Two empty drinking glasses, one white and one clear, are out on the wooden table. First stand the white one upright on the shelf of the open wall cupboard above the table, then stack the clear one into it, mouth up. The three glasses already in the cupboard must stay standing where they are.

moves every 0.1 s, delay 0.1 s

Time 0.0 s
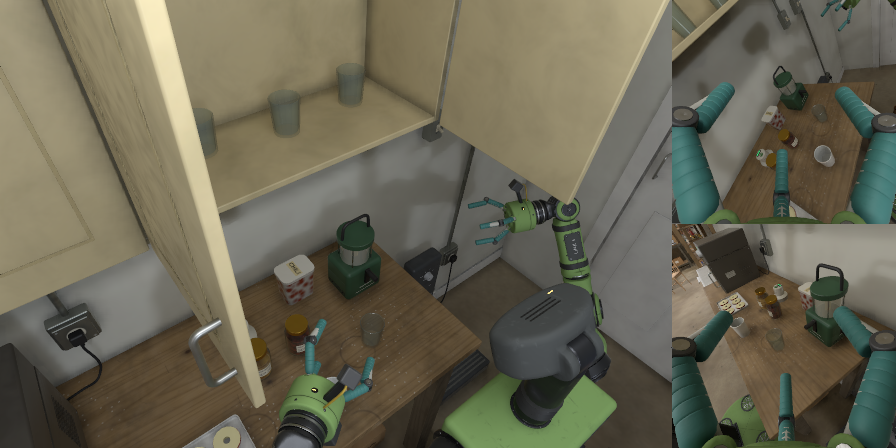C544 R590703461403521492486469594102e662745423 L499664347530520593595505469102e468718277

hold
L499505502500500501500
L498514506499501502500
L496527513498501505500
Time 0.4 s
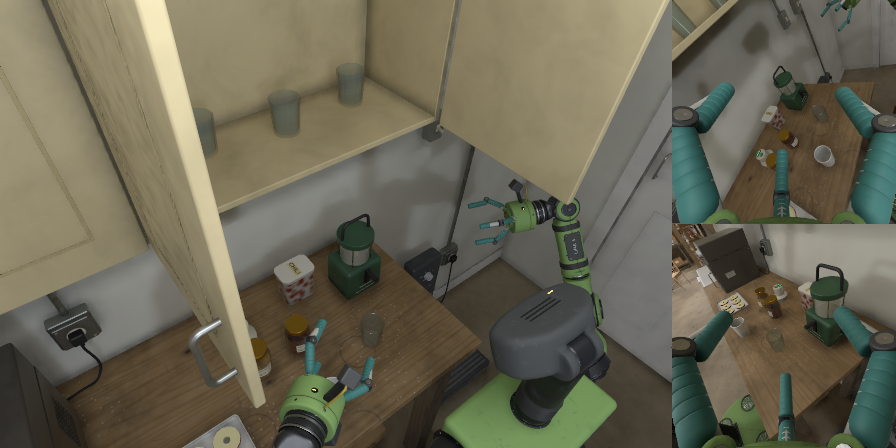C544 R590703461403521492486469594102e662745423 L499664347530520593595505469102e468719277

L493540520497502507500
L491552525497503509500
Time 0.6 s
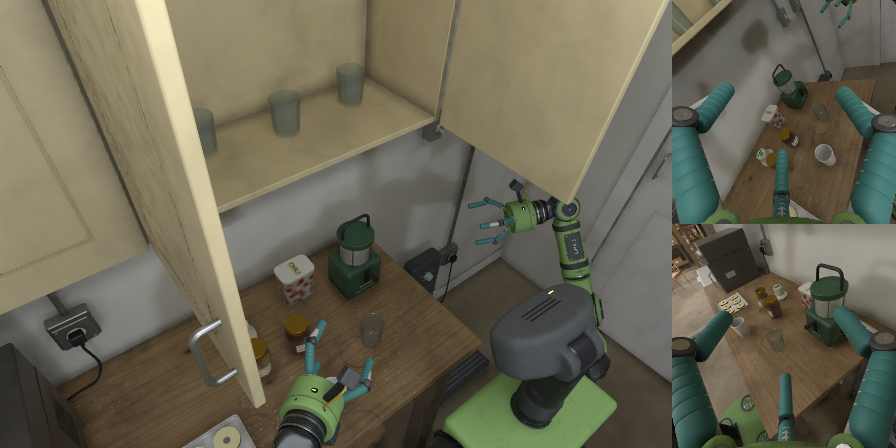C544 R590703460403521492486469594102e662745423 L499668349530522593594507468102e467723280

L490560529496504511500
L490565531496505512500
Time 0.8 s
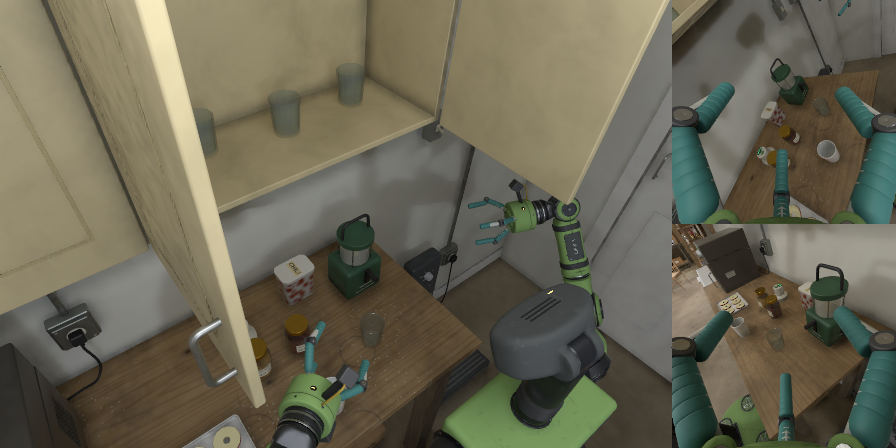C544 R590703460403521492486469594102e662745423 L497676353530525592594511466102e468731284

L490568531495505513500
L491570529495505513500
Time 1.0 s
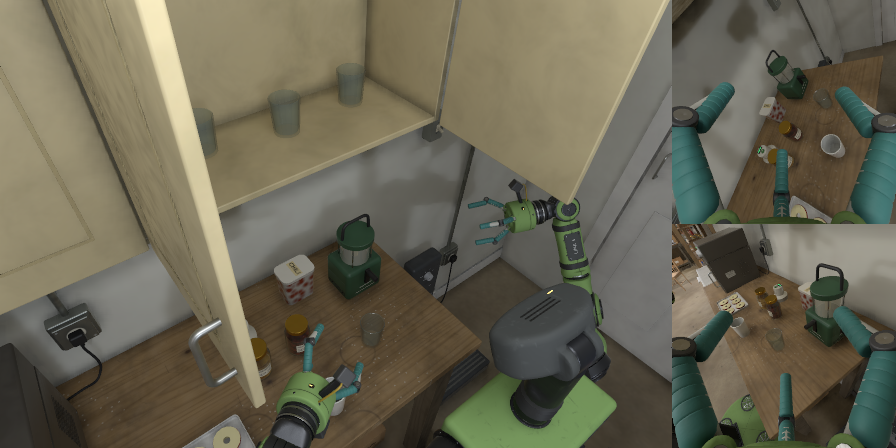C544 R590703461403521492486469594102e662745423 L495686358531529591592517464102e470739288

L492571526495504513500
L493572524495504513500
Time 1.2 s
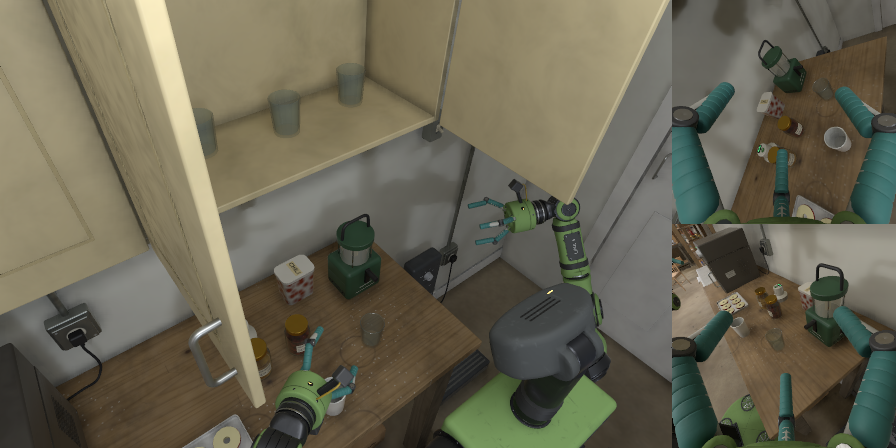C544 R590703461403521492486469594102e662745423 L494697363531533589589522461102e473746290

L495572522495504513500
L496574520495504513500
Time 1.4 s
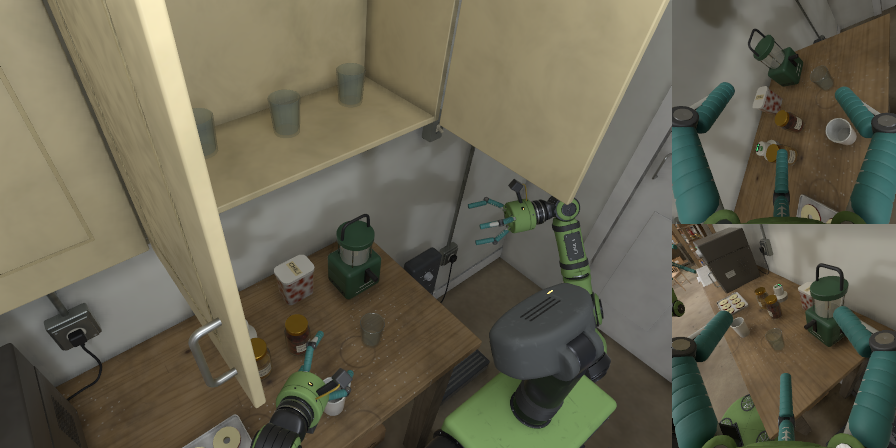C544 R590703461403521492486469594102e662745423 L493705366531536588587526459102e475750291

L497574518496504512500
L498575516496504512500
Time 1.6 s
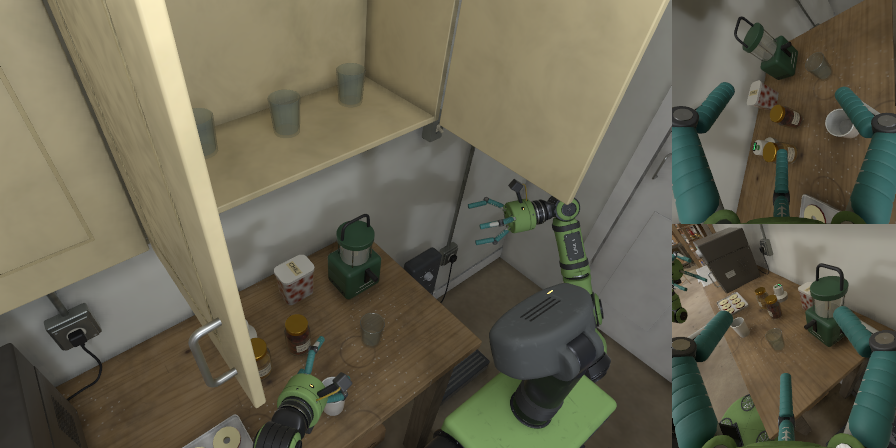C544 R590703461403521492486469594102e662745423 L492717369530540586584531456102e480757291

L500575515496503511500
L503573512496502511500
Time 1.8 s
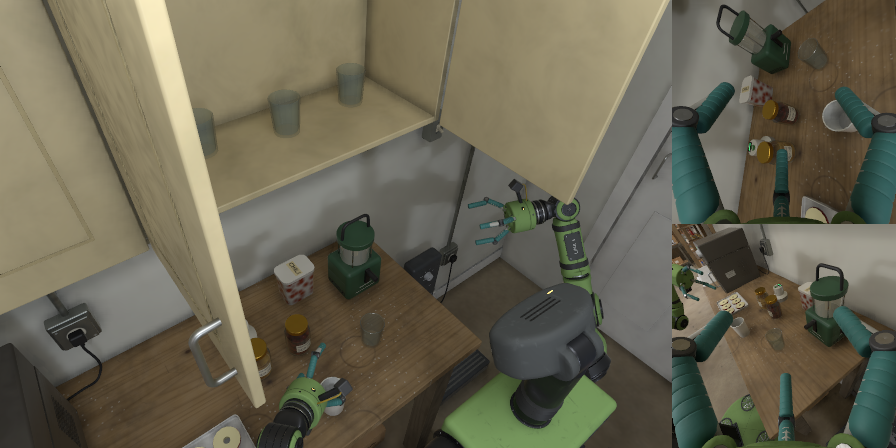C544 R590703461403521492486469594102e662745423 L492728372530544585581535454102e487764290

L507570510496501509500
L509562508497501508500
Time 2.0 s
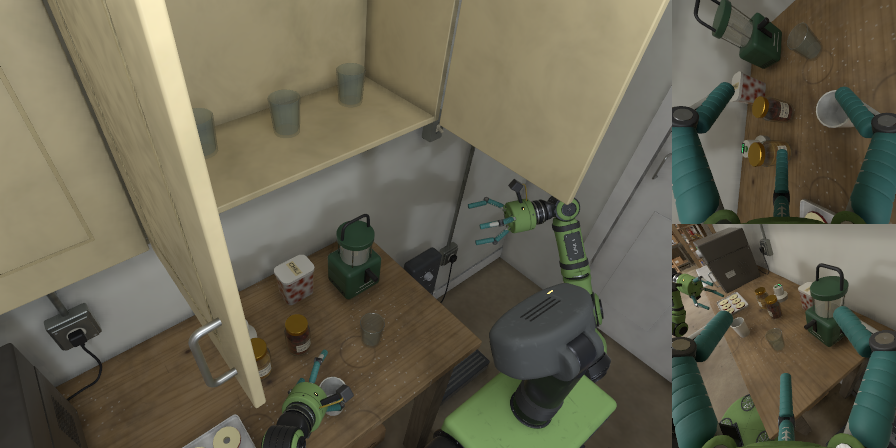C544 R590703461403521492486469594102e662745423 L492740374528547584579539452102e494769288

L509550508498500505500e536517491
L507535506e526511495
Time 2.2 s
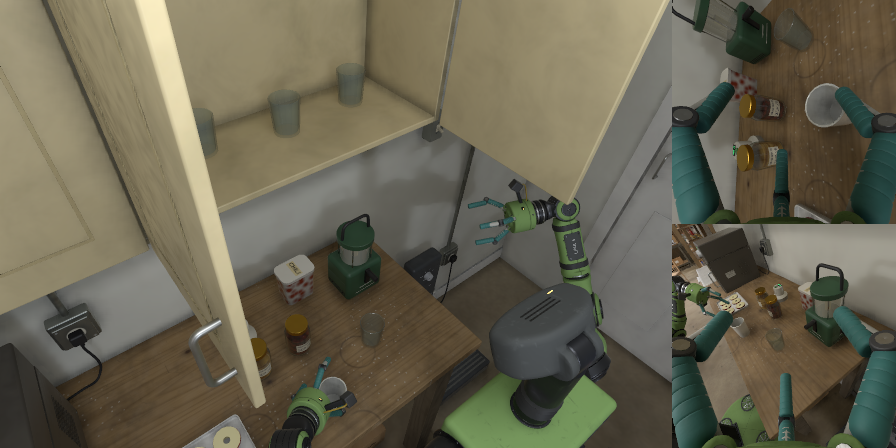C544 R590703461403521492486469594102e662745423 L493752376527550582576542450102e504773285

L504520504499499502500e515507498
Le507502499
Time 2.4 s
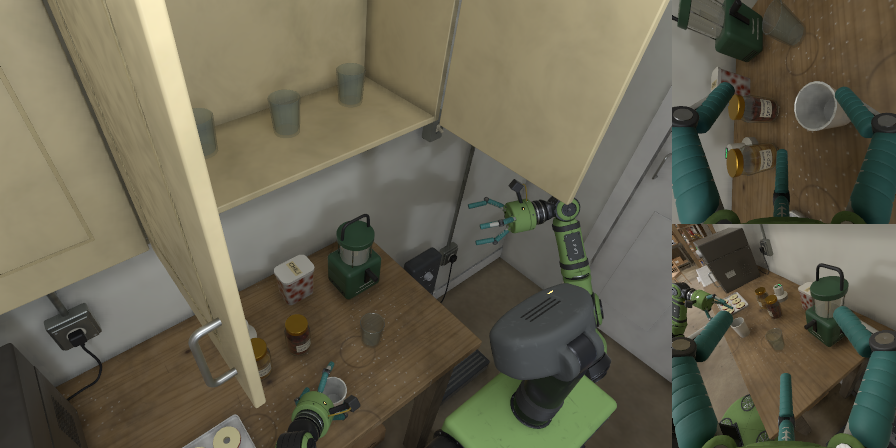C544 R590703460403521492486469594102e662745423 L494757377526551582575543450102e506774285

hold
hold
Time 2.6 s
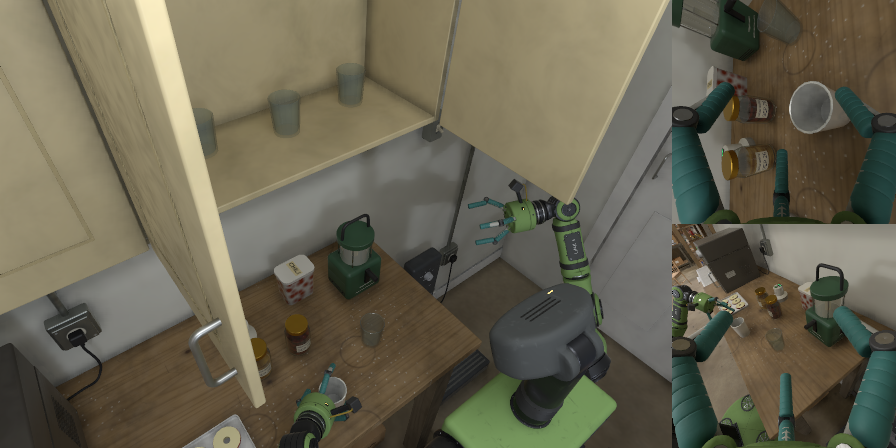C544 R590703461403521492486469594102e662745423 L495759377525551582575543450102e508775285

hold
L501501501
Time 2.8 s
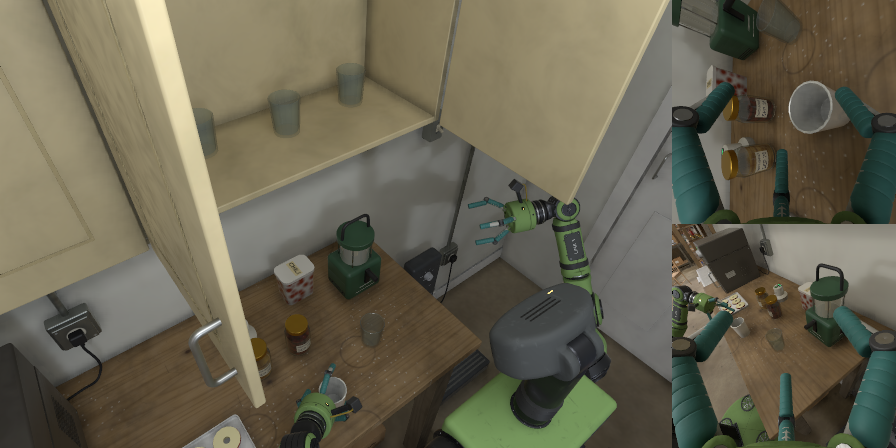C544 R590703460403521492486469594102e662745423 L495759377525551582575543450102e508775284

L503507505
L505514510
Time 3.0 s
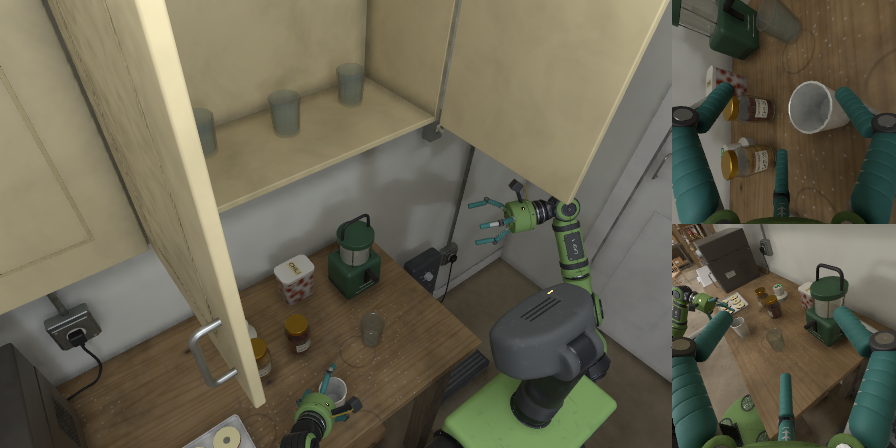C544 R590703460403521492486469594102e662745423 L495759378525551582575543450102e508775285

L508523517
L508529522
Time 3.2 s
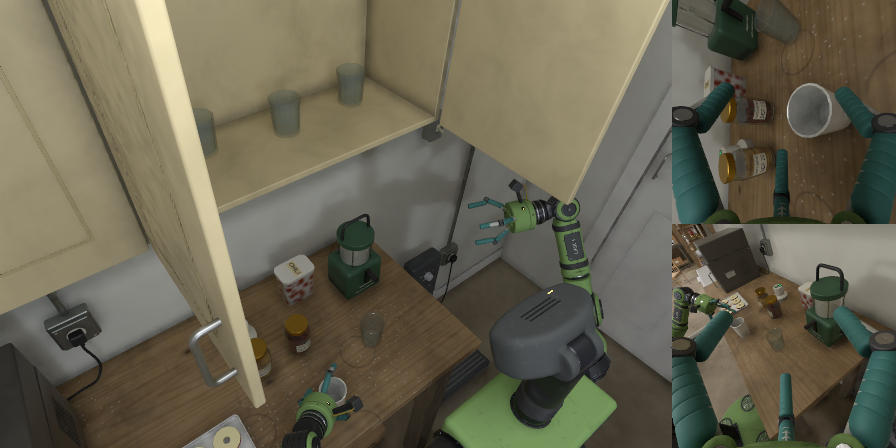C544 R590703460403521492486469594102e662745423 L496761379525551582575543450102e509776285

L508528522
L506524519
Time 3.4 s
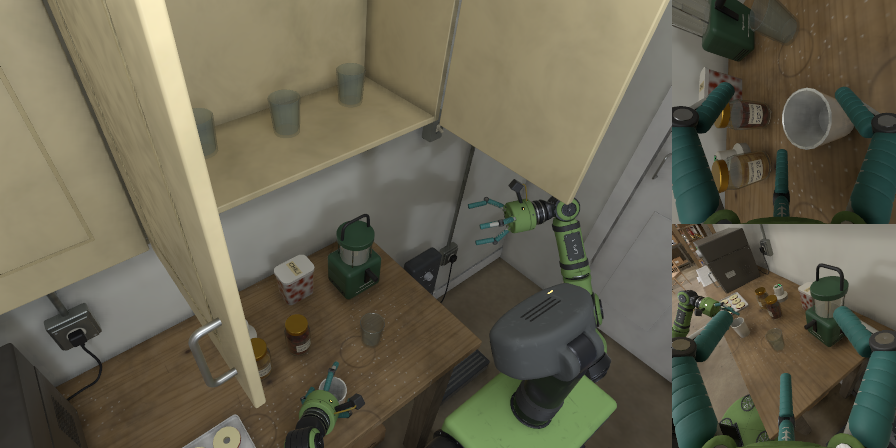C544 R590703460403521492486469594102e662745423 L497767383525551582575543450102e512777287

L504516512
hold
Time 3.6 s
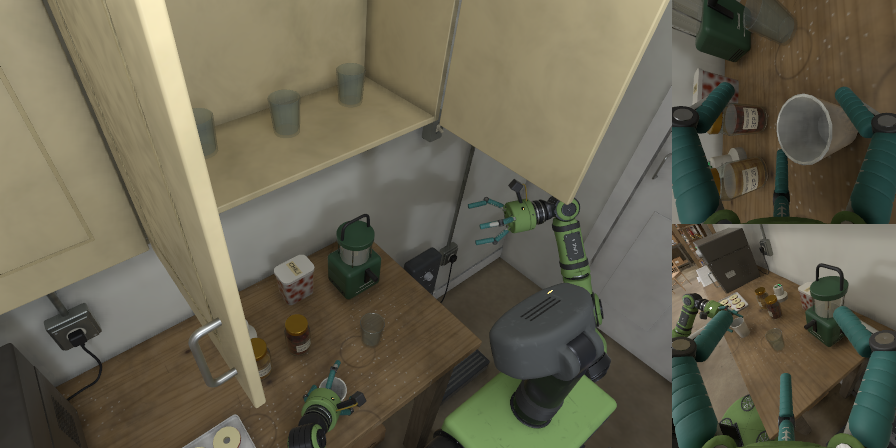C544 R590703461403521492486469594102e662745423 L498770386525551582575543450102e513778287

hold
L500501500500500500460
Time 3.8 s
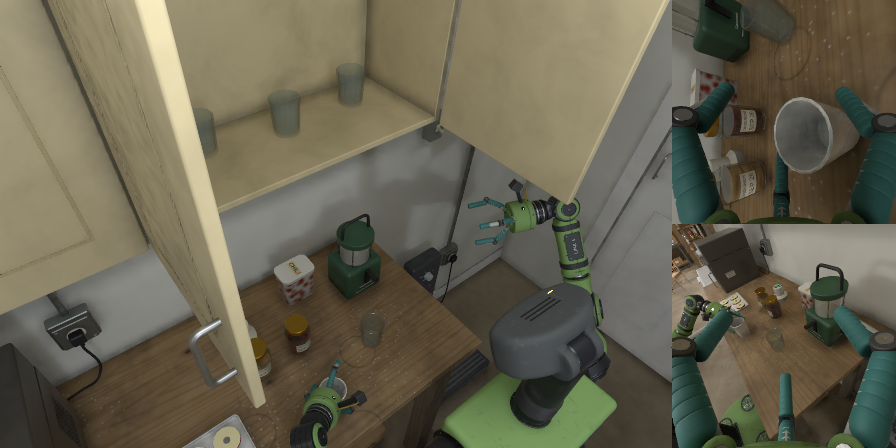C544 R590703461403521492486469594102e662745423 L498771386525551582575543450102e514778288

L500500500500500500460
L500500500500500500461
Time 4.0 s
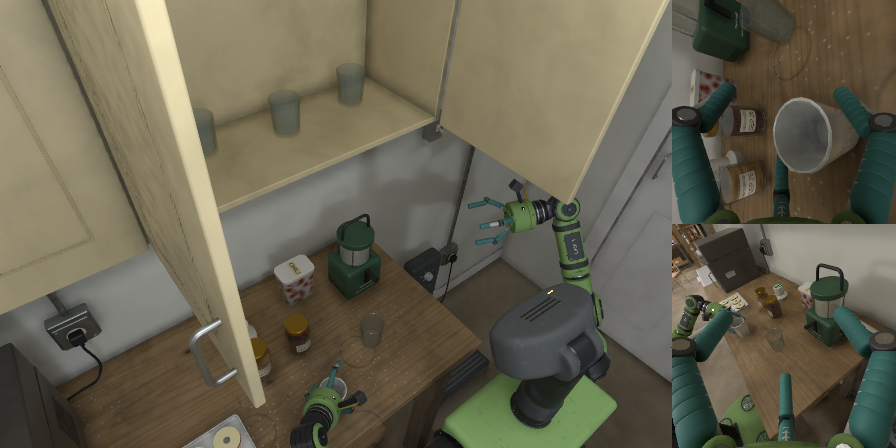C544 R590703460403521492486469594102e662745423 L498771386525551582575543450083e514778288

hold
hold
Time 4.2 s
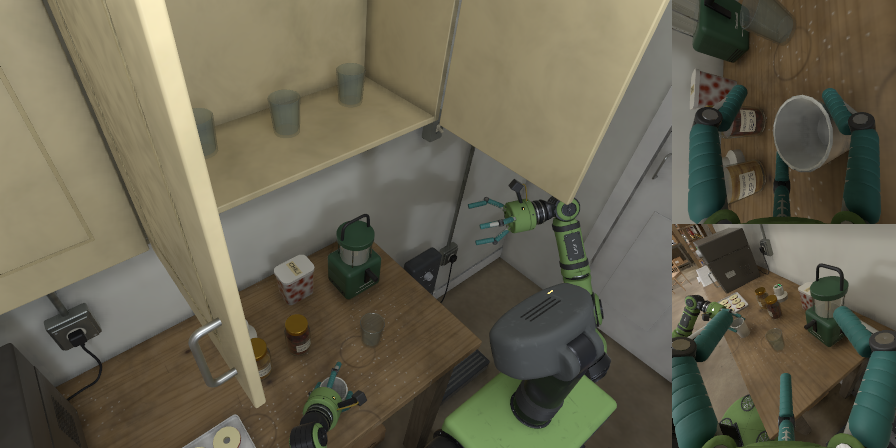C544 R590703460403521492486469594102e662745423 L498771386525551582575543450082e514778288

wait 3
R500498500 L500499500
R500494500e500494500 L500494500e501495502
R500487500e500487500 L500487500e501488502
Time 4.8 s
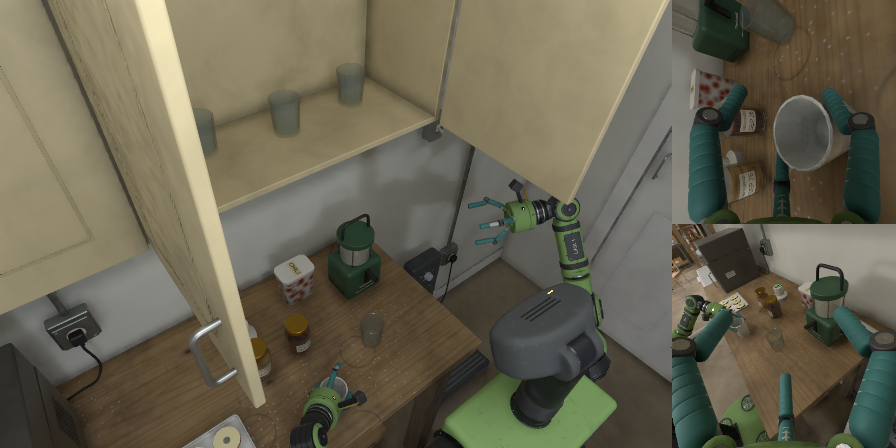C544 R590703460403521492486469594102e662745423 L498771386525551582575543450082e514778288

R500478500e500479500 L500477500e500480503
R500470500e500472502 L500470500e497474503
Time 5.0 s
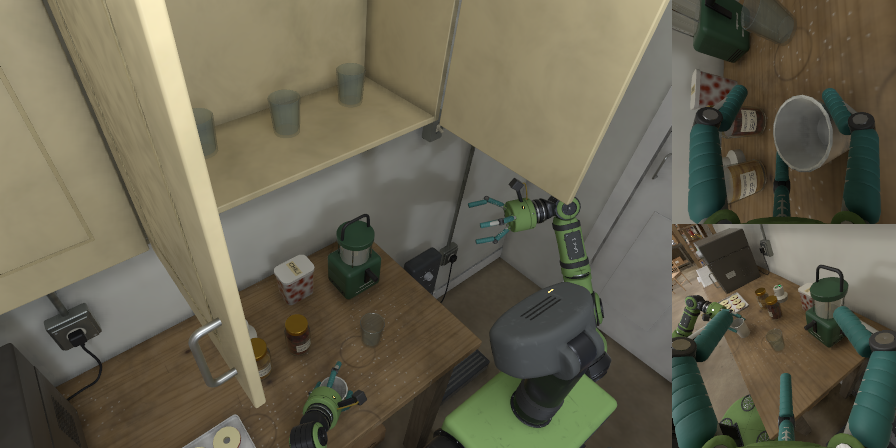C544 R590701461403521492486469594102e662742423 L498769386525551582575543450082e514776288

R500466500e501468502 L500466500e496471503
R500467500e501468501 L500467500e496470502
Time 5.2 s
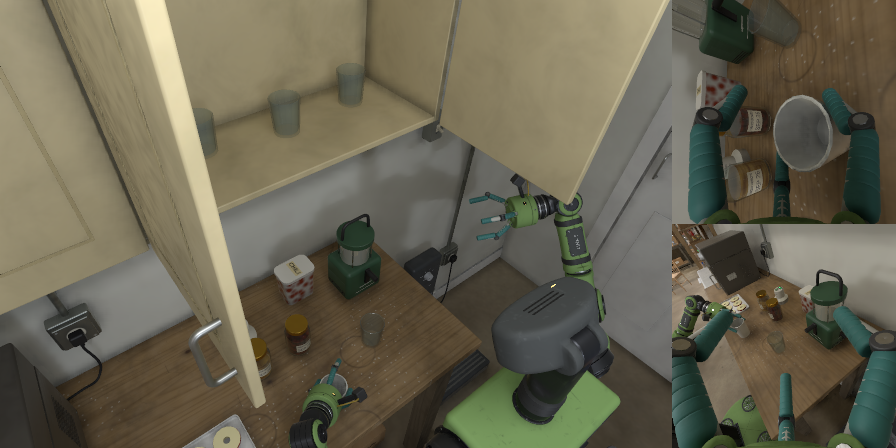C544 R590698461403521492486469594102e662740424 L498765386525551582575543450082e514774288

R500470500e501470500 L500469500e498471501
R500473500e500473499 L500472500e500471500
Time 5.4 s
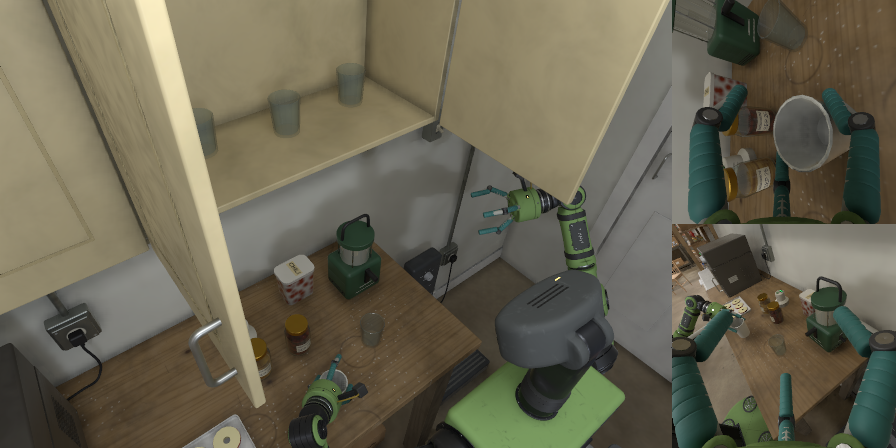C544 R590691461403521492486469594102e662732424 L498759386525551582575543450082e513767289

R501471500e500472500 L500470500e499471501
R501472500e500472499 L500471500e500471500
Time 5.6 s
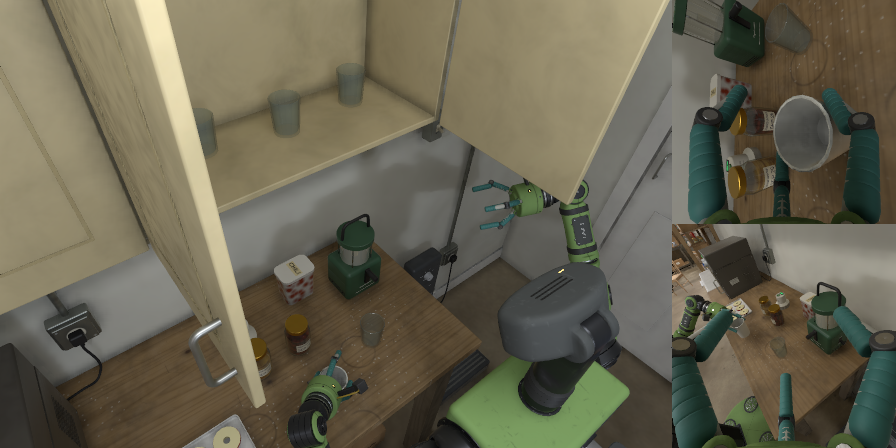C544 R590687461403521492486469594102e662728424 L498754386525551582575543450082e513763289

R500470500e500471500 L500470499e499471500
R500473500e500473499 L500472499e500471500
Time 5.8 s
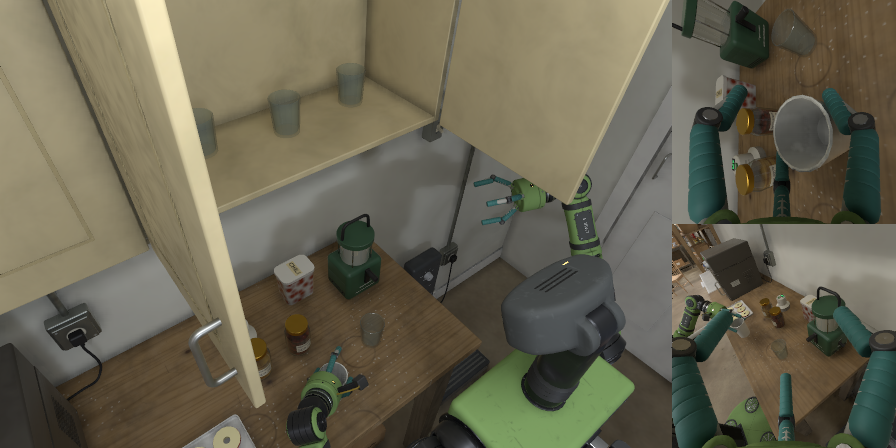C544 R590684461403521492486469594102e662726424 L498751387525551582575543450082e513760289

R500472500e500472500 L500472499e500472500
R500473500e500473499 L501473500e500472500
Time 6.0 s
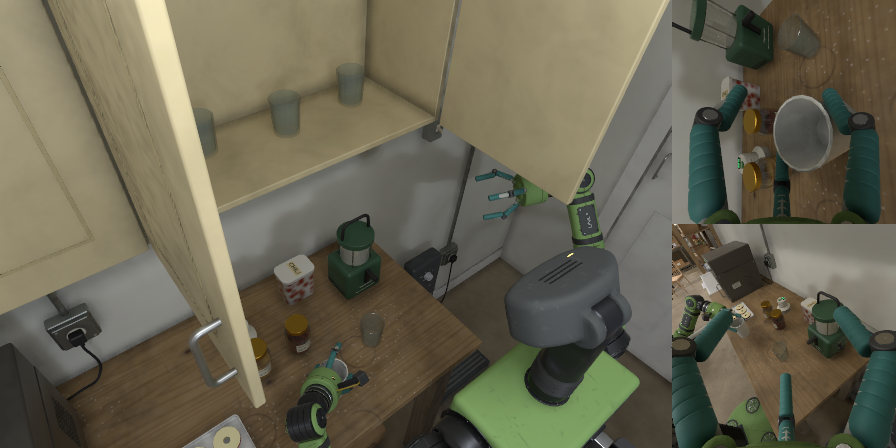C544 R590678461403521492486469594102e662719424 L498746386525551582575543450082e513754289

R500473500e500473500 L501472500e500472500
R500473500e500473499 L501473500e500472500
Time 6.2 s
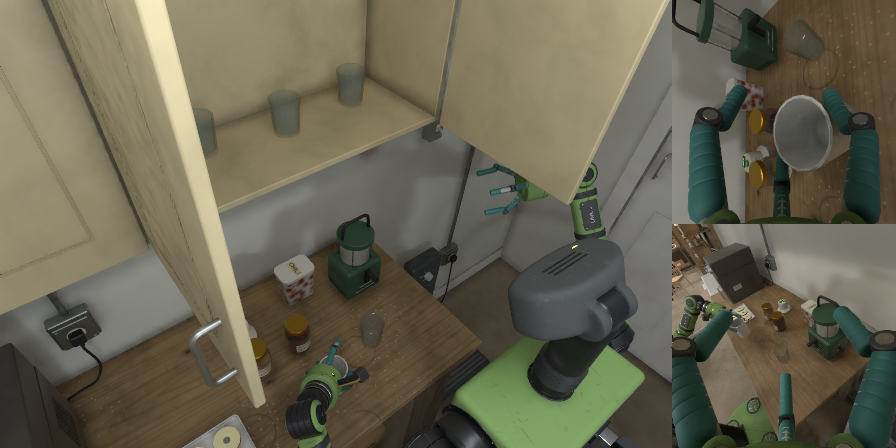C544 R590675461403521492486469594102e662717424 L498742386525551582575543450082e513752289

R500476500e499475498 L500476500e502472500
R500482499e499481497 L500482500e504476499
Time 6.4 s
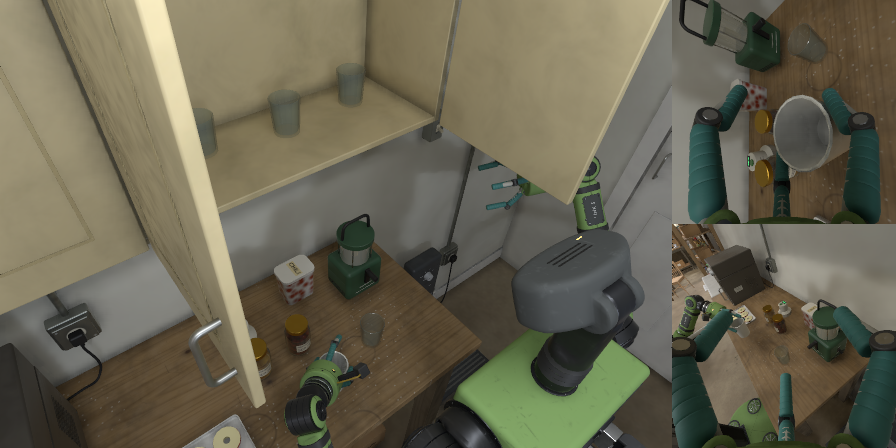C544 R590670461403521492486469594102e662711424 L499737386525551582575543450082e513745288

L500489500e504484499
hold
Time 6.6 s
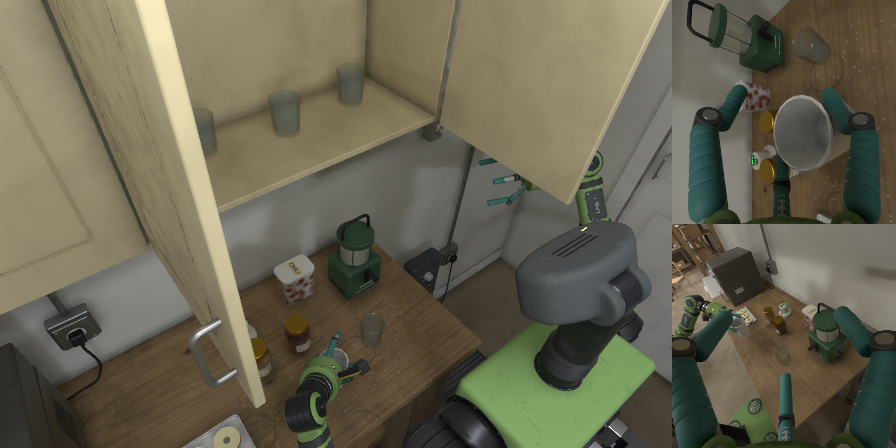C544 R590667461403521492486469594102e662709424 L498735386525551582575543450082e513743288

hold
hold
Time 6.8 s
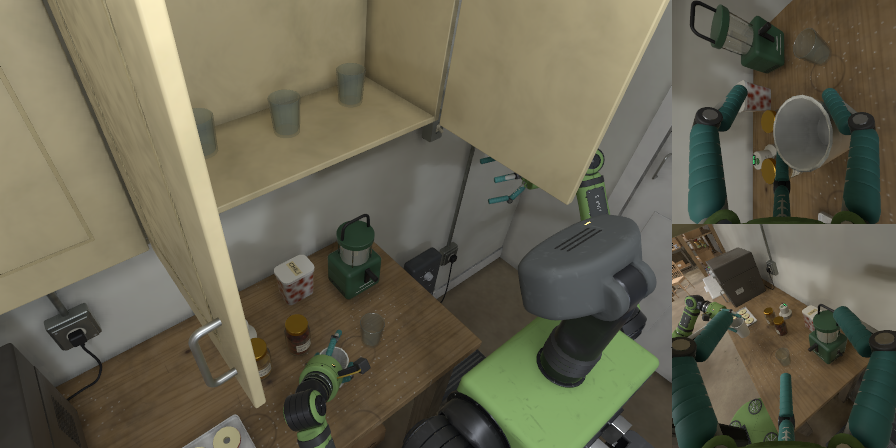C544 R590666460403521492486469594102e662708423 L499734386525551582575543450082e514741288

hold
L499490503
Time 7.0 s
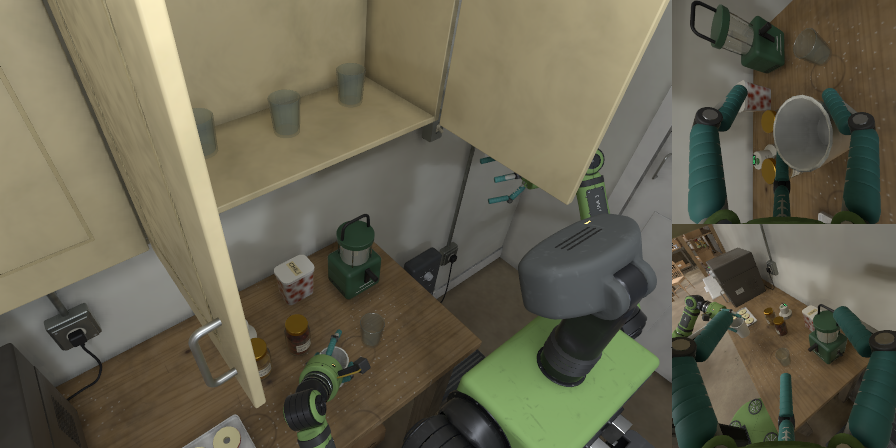C544 R590666460403521492486469594102e662708423 L498734386525551582575543450082e514741288

R501499500 L498479506
L497464513501499500500
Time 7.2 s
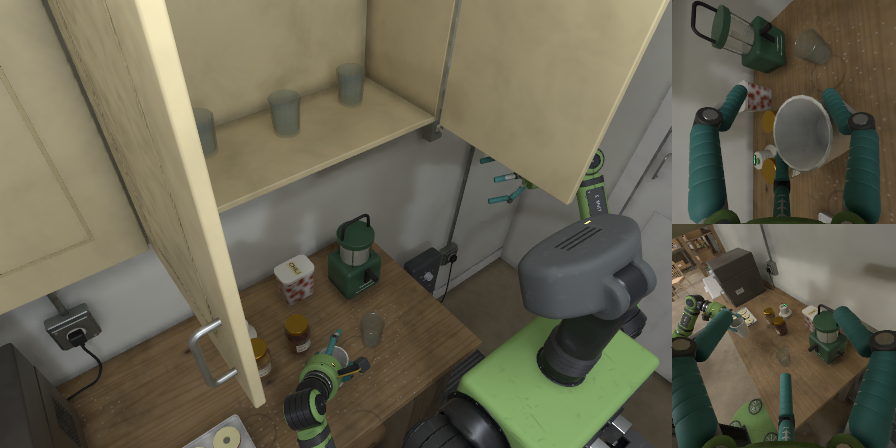C544 R590666460403521492486469594102e662708423 L498733387525551582575543450082e514741288

L495452519
L494441524502498499500e458488547
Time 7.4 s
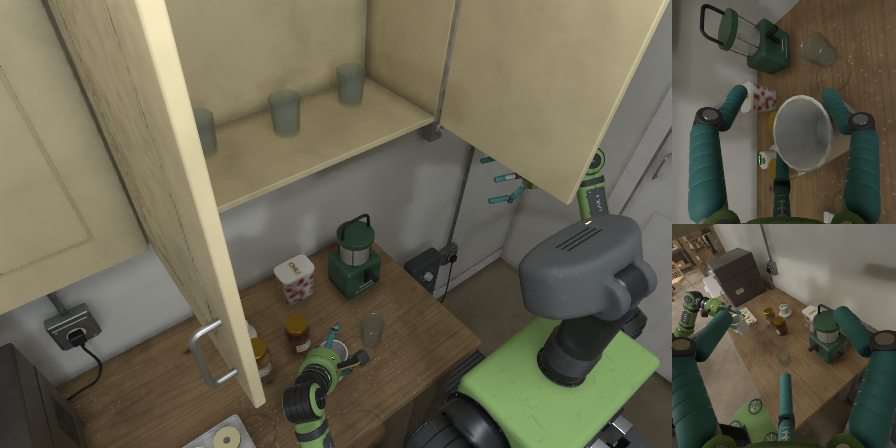C544 R590666460403521492486469594102e662708423 L498725389524551583576543451082e508740294

L493434526502498499500e455482555
L492429527503497499500e455475559
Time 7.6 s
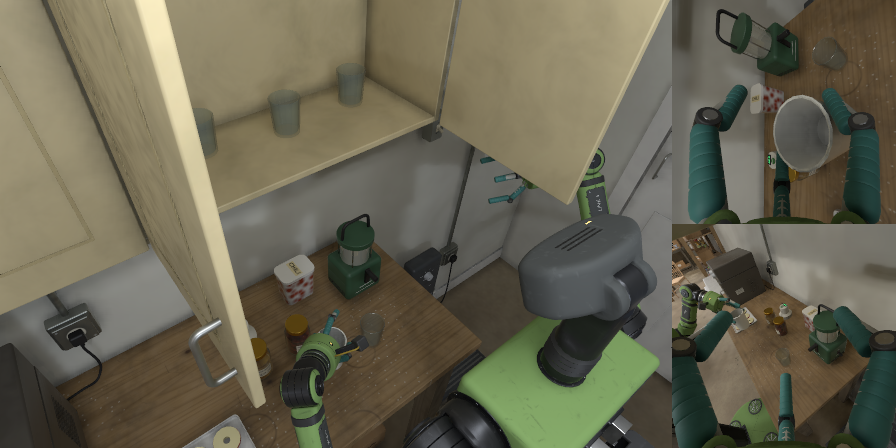C544 R590666460403521492486469594102e662708423 L497716394524550583577543452082e501738302

L492428527503497500500e456468560
L493427527503496500500
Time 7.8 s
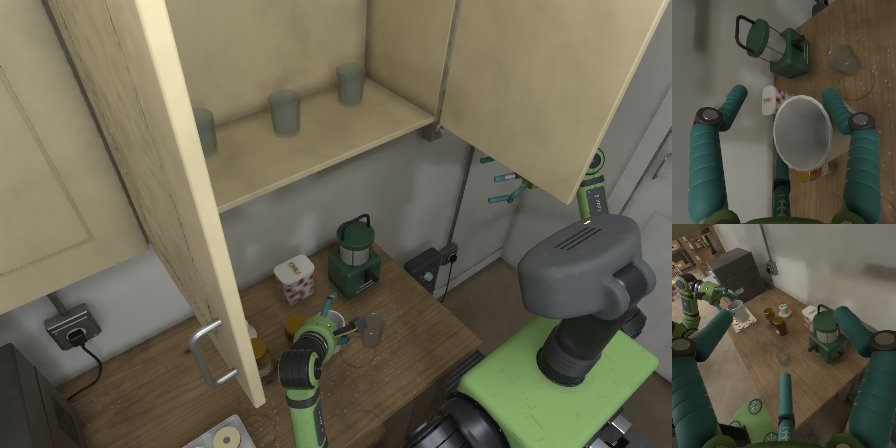C544 R590666461403521492486469594102e662708423 L496708397523549584577543453082e497736306

L494426527504496500500
L494426526504496499500
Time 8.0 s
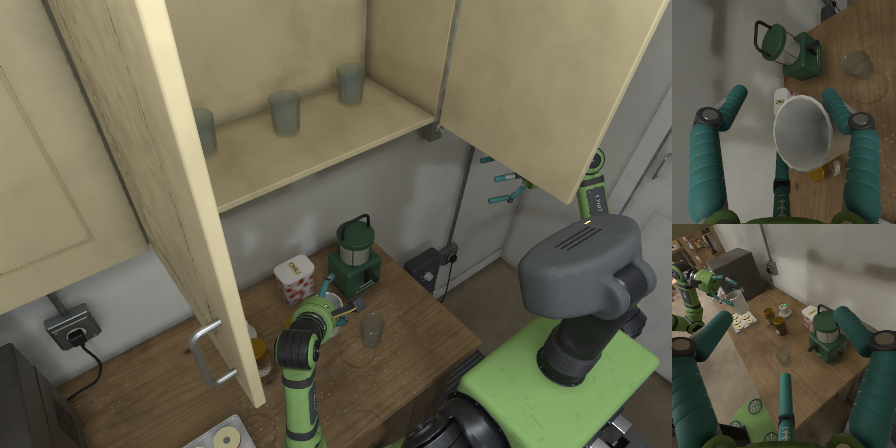C544 R590666461403521492486469594102e662708423 L494694402521548585578544456082e487728320

R500500500 L495425525504495499500
L496425524505495499500e470442542
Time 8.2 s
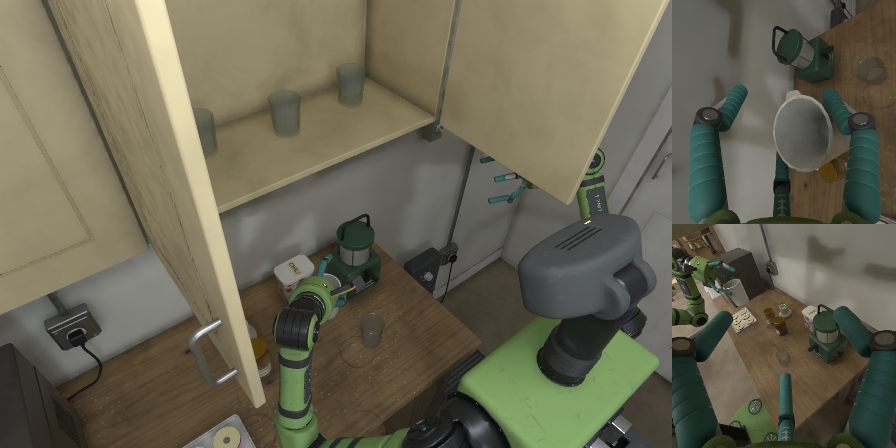C544 R590666461403521492486469594102e662708423 L493683406519546587580544459082e482720328

L497424523505494500500e474439538
L497424521504494500500e479437537
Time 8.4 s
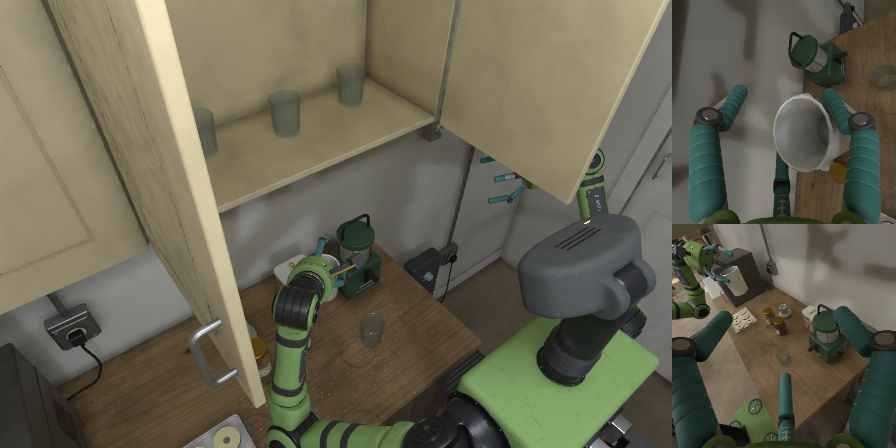C544 R590666461403521492486469594102e662708423 L493671410517544588581545462082e478711334

L497423520504494500500e482433531
L497423518503493500500e484429525
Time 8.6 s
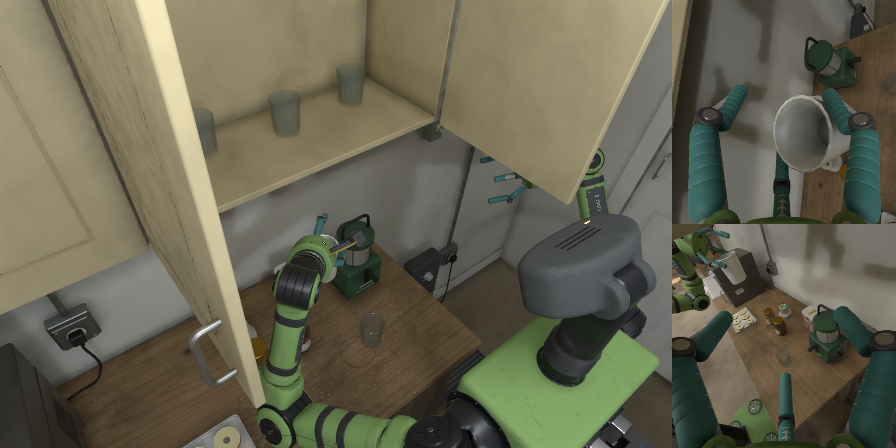C544 R590666461403521492486469594102e662708423 L492660413514543589582545465082e475701340

L497423518502492500500
L496423516501491500500
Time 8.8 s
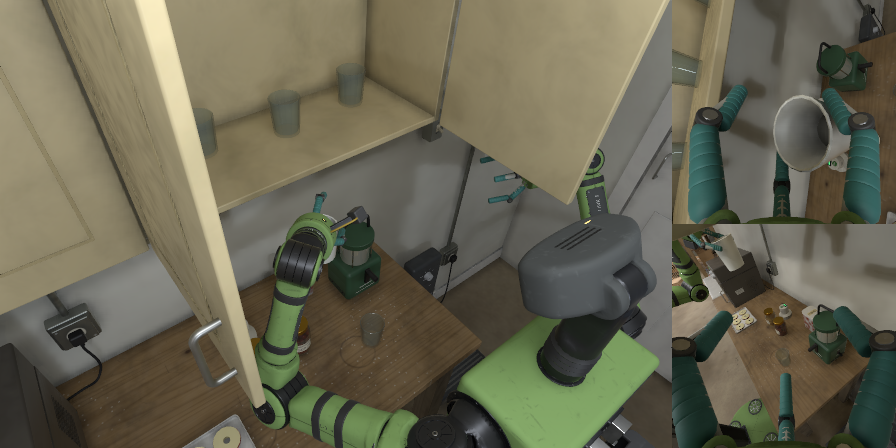C544 R590666461403521492486469594102e662708423 L492648416511542590583546469082e473690343

Re500500500 L495424516501490500500e500422516
L492424517500488500500e506421514
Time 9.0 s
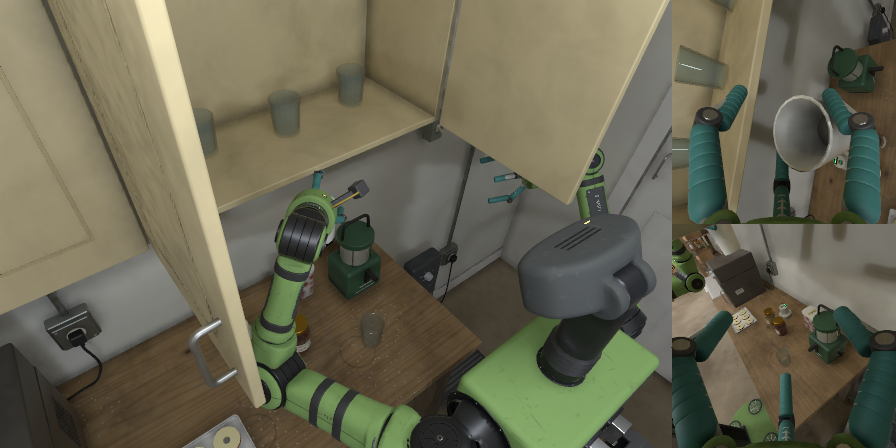C544 R590666461403521492486469594102e662708423 L491636419507542591585545473082e473678347

L487426519499486500500
L478432524497483500500
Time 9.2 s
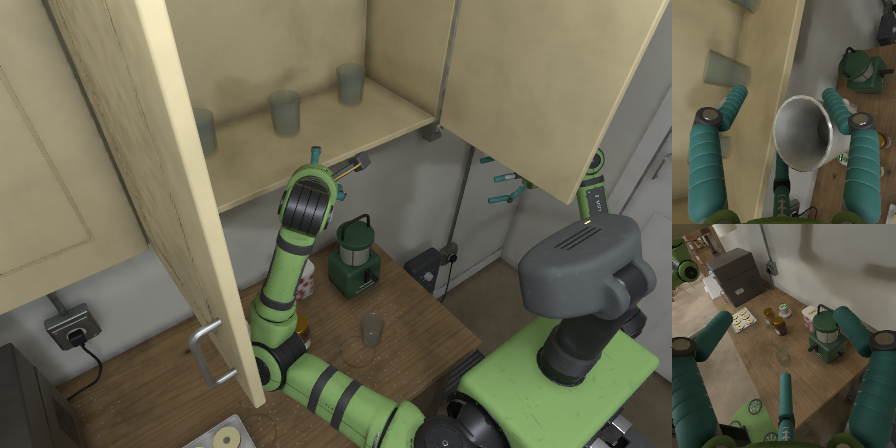C544 R590666461403521492486469594102e662708423 L489625422501543590587545478082e474666349

L468442530496481500500
L457460537495480500500
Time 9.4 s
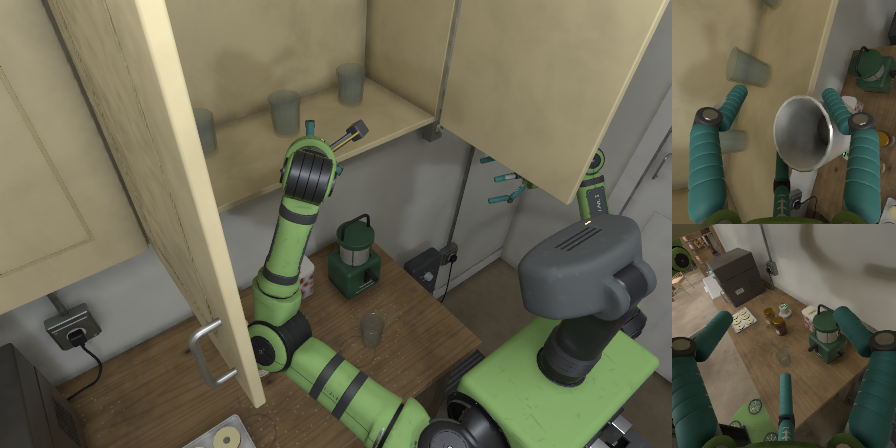C544 R590666460403521492486469594102e662708423 L485615426492545589588545485082e477654351

L449478542495481499500
L446495543496483500500
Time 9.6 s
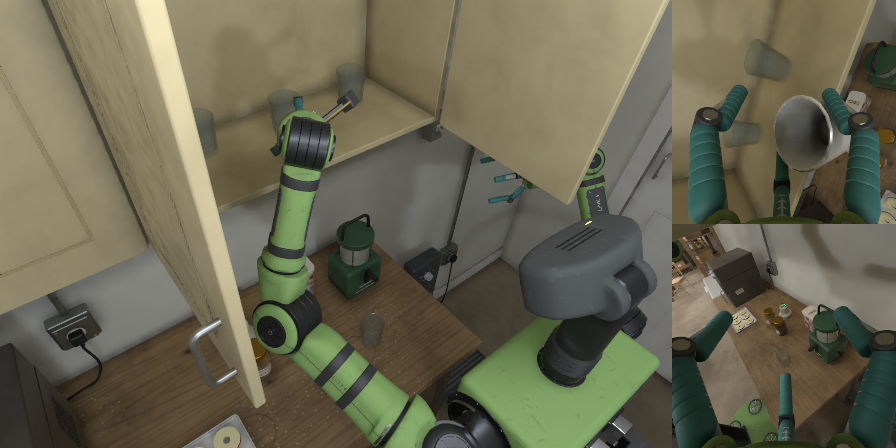C544 R590666460403521492486469594102e662708423 L479610432484548586590544493082e482646352

L448506540496485500500
L458512532497489500500
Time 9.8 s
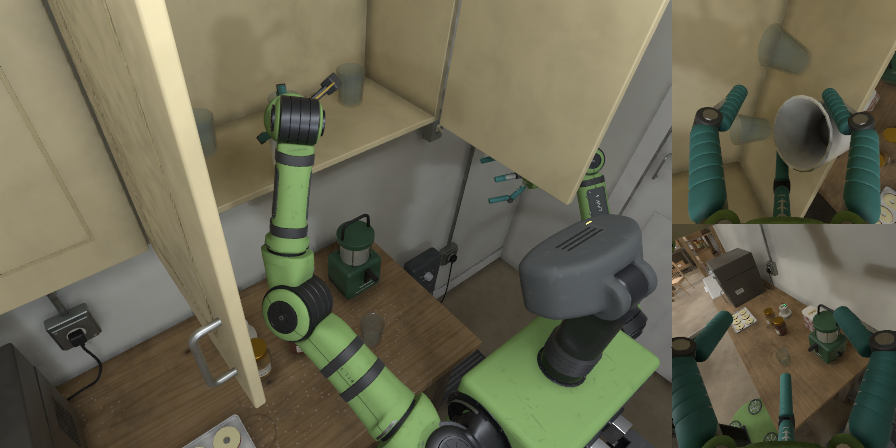C544 R590666461403521492486469594102e662708423 L470610439477550584590543499082e486641354

L470513523498492500500
L483510513
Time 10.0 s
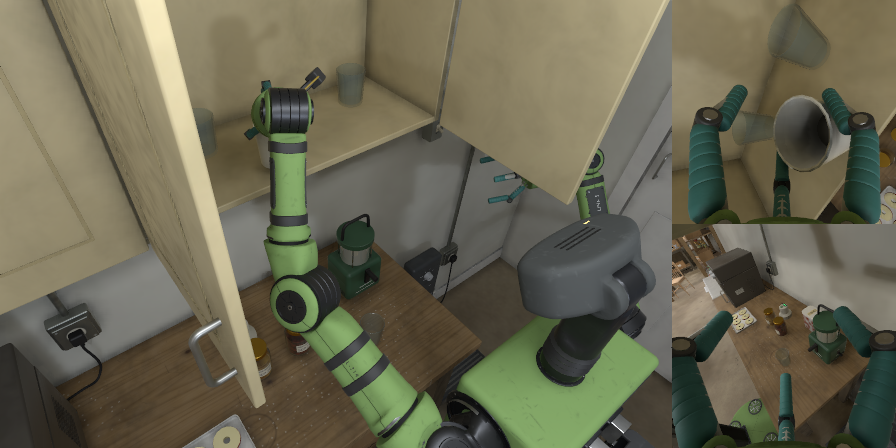C544 R590666461403521492486469594102e662708423 L466612442474551582590543502082e487640355

L492506506
hold
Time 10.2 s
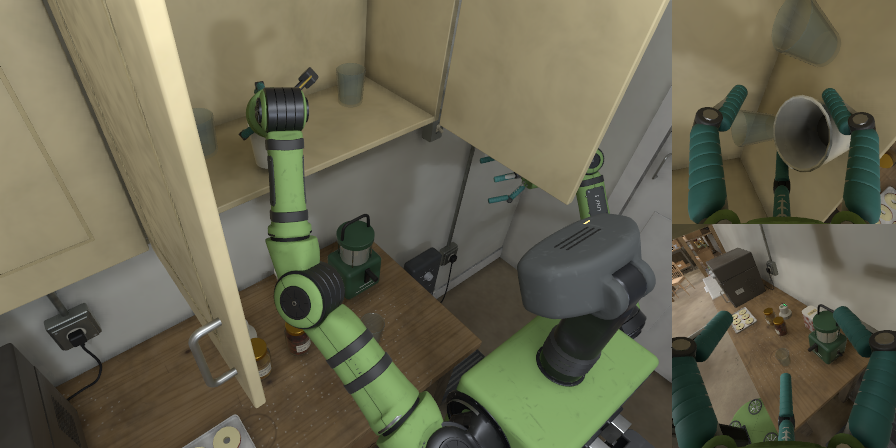C544 R590666461403521492486469594102e662708423 L463613445471551581590543505082e489639356

hold
hold
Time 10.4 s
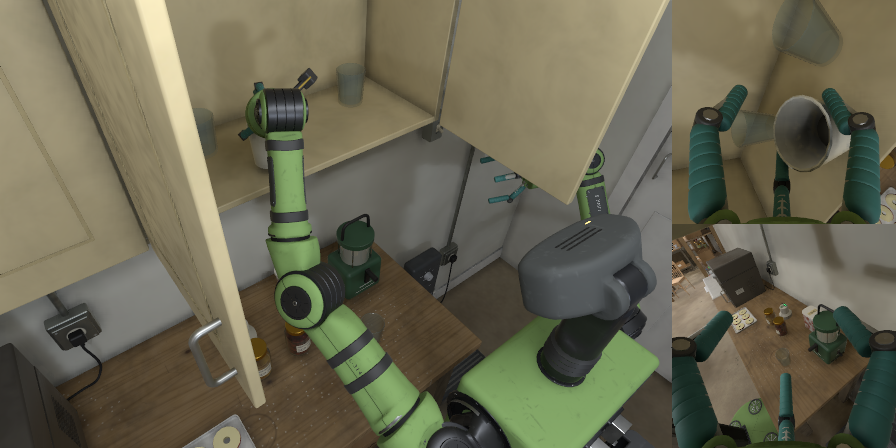C544 R590666461403521492486469594102e662708423 L463614445471551581590543505082e489639356

hold
hold
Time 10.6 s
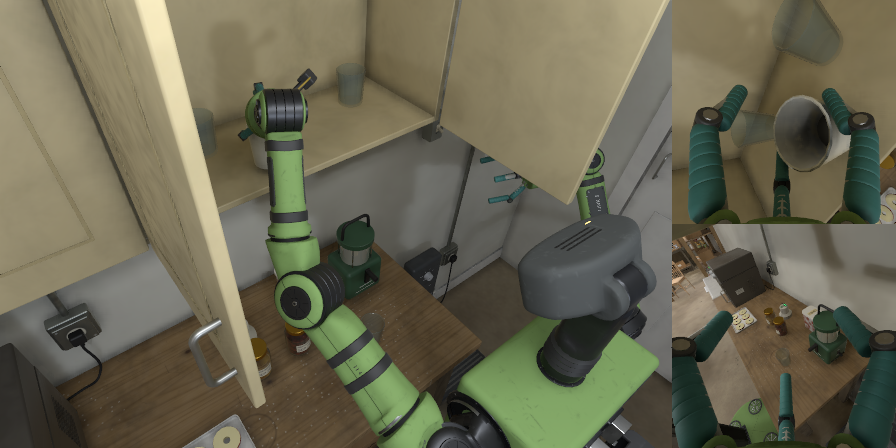C544 R590666461403521492486469594102e662708423 L463614445471551581590543505082e489639356

L500502500
L500504500
L500505499
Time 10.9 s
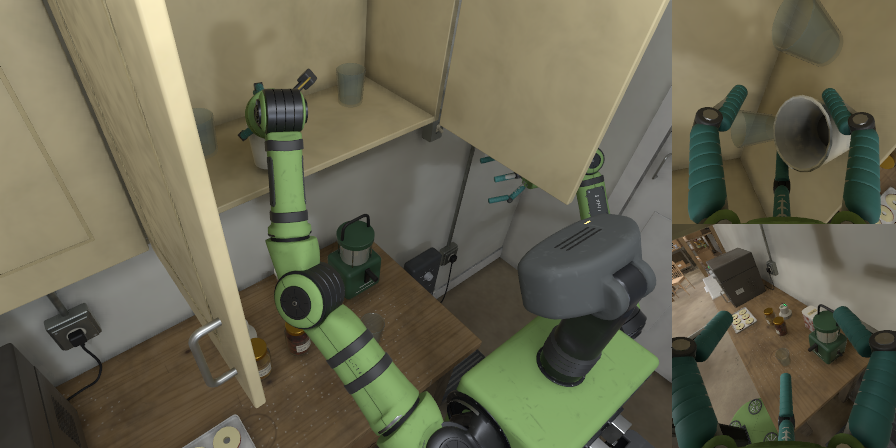C544 R590666461403521492486469594102e662708423 L463614445471551581590543505082e489640356

L500506499
L500506499
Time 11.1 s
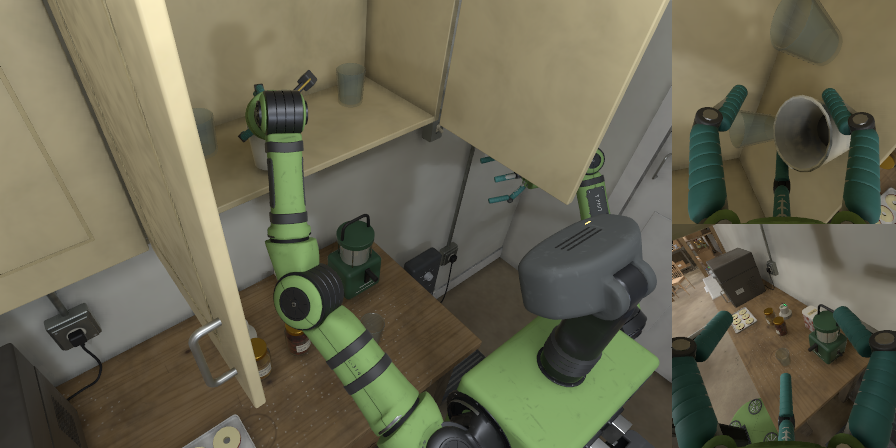C544 R590666461403521492486469594102e662708423 L463615445471551581590543505082e488641356

L500506500
L500506500
